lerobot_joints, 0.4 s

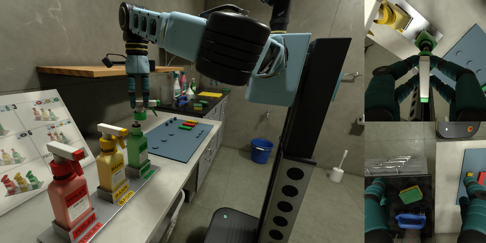R joints 154 90 -138 127 -80 103 129, 347 -347 255, 0 0 -100, 0 100 0, 112, tips 19 -66 131, 19 66 131, -19 66 131, -19 -66 131. L joints 74 84 -59 111 -86 105 -23, 397 399 255, 0 1 -100, 64 -77 -1, 10, tips 18 12 131, 19 -14 131, -19 -14 131, -19 13 131. Torso joints 767. Base. Camera 70 795 376, 39 -86 -34, -90 -43 4
{"right_j1.pos": 154.3, "right_j2.pos": 89.7, "right_j3.pos": -138.1, "right_j4.pos": 127.4, "right_j5.pos": -79.8, "right_j6.pos": 102.6, "right_j7.pos": 128.6, "right_grip.pos": 100, "right_thumb_x.pos": 18.6, "right_thumb_y.pos": -65.8, "right_thumb_z.pos": 131.2, "right_index_x.pos": 18.6, "right_index_y.pos": 65.7, "right_index_z.pos": 131.2, "right_middle_x.pos": -18.6, "right_middle_y.pos": 65.7, "right_middle_z.pos": 131.2, "right_ring_x.pos": -18.6, "right_ring_y.pos": -65.7, "right_ring_z.pos": 131.2, "left_j1.pos": 74.0, "left_j2.pos": 84.4, "left_j3.pos": -58.6, "left_j4.pos": 111.5, "left_j5.pos": -86.0, "left_j6.pos": 105.3, "left_j7.pos": -22.9, "left_grip.pos": 9, "left_thumb_x.pos": 18.3, "left_thumb_y.pos": 12.4, "left_thumb_z.pos": 130.6, "left_index_x.pos": 18.6, "left_index_y.pos": -14.3, "left_index_z.pos": 131.1, "left_middle_x.pos": -18.6, "left_middle_y.pos": -14.4, "left_middle_z.pos": 130.7, "left_ring_x.pos": -18.6, "left_ring_y.pos": 12.6, "left_ring_z.pos": 130.6, "t1.pos": 767.0, "forward.pos": 0.0, "left.pos": 0.0, "turn_left.pos": 0.0}

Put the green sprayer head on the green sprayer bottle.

{"right_j1.pos": 154.3, "right_j2.pos": 89.9, "right_j3.pos": -138.1, "right_j4.pos": 127.5, "right_j5.pos": -79.8, "right_j6.pos": 102.7, "right_j7.pos": 128.7, "right_grip.pos": 100, "right_thumb_x.pos": 18.6, "right_thumb_y.pos": -65.8, "right_thumb_z.pos": 131.2, "right_index_x.pos": 18.6, "right_index_y.pos": 65.7, "right_index_z.pos": 131.2, "right_middle_x.pos": -18.6, "right_middle_y.pos": 65.7, "right_middle_z.pos": 131.2, "right_ring_x.pos": -18.6, "right_ring_y.pos": -65.7, "right_ring_z.pos": 131.2, "left_j1.pos": 71.1, "left_j2.pos": 84.0, "left_j3.pos": -60.4, "left_j4.pos": 110.3, "left_j5.pos": -89.4, "left_j6.pos": 101.3, "left_j7.pos": -24.4, "left_grip.pos": 0, "left_thumb_x.pos": 18.3, "left_thumb_y.pos": 2.3, "left_thumb_z.pos": 126.6, "left_index_x.pos": 18.6, "left_index_y.pos": 2.2, "left_index_z.pos": 124.3, "left_middle_x.pos": -18.6, "left_middle_y.pos": 1.0, "left_middle_z.pos": 124.0, "left_ring_x.pos": -18.6, "left_ring_y.pos": -2.3, "left_ring_z.pos": 124.3, "t1.pos": 767.0, "forward.pos": 0.0, "left.pos": 0.0, "turn_left.pos": 0.0}
